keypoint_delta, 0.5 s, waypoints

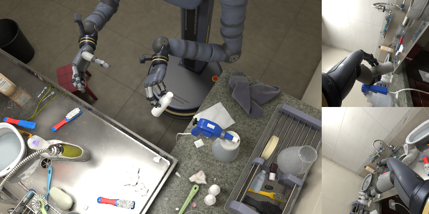R -297 743 448, 65 -1 -76, -76 3 -65, 96, tips 15 -12 123, 21 106 124, 4 106 125, -13 107 122, -28 104 102. L -75 869 398, 30 59 -75, 53 56 64, 29, tips 15 -24 124, 23 -67 125, 6 -69 125, -10 -42 56, -22 -42 51. Camera 1029, -8 91 40, 100 8 0

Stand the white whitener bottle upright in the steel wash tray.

R500501500 L393522429479458456467498497t502473492i499511497m500513495r500500500l501501501
